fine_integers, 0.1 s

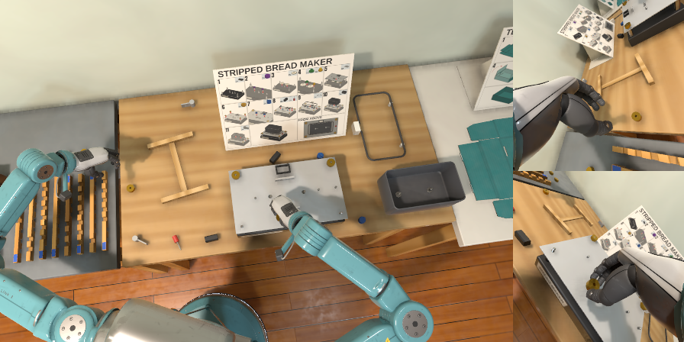R 494 -134 140, 0 1 -100, 76 65 0, 17, tips 15 28 124, 24 61 125, 6 59 125. L 499 403 143, 0 0 -100, -83 56 0, 34, tips 16 -22 125, 24 -71 126, 6 -71 125. Base. Camera 268 -124 1195, 31 8 -95, 26 -97 0
49377,-13368,13990,-13040,-28553,-94,1687,1471,2843,12443,2376,6136,12545,613,5925,12476,49899,40321,14257,14693,-27753,68,3377,1554,-2245,12455,2398,-7120,12556,645,-7125,12539,0,0,0

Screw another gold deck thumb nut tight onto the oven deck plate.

51421,-18653,13964,-13356,-28437,-32,174,1598,4037,12137,2236,5411,12320,606,5549,12294,49904,40329,14249,14695,-27752,51,3359,1534,-2216,12455,2419,-7094,12559,657,-7191,12561,2,-2,0
